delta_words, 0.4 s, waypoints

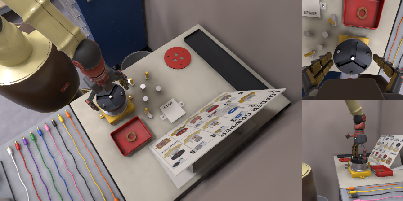R -201 686 329, 0 100 0, -71 0 -70, 132. Base. Camera 784, -5 91 41, 100 5 0

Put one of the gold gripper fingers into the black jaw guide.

R right 6 up 48 away 8 cw 3 close 40 B500500500
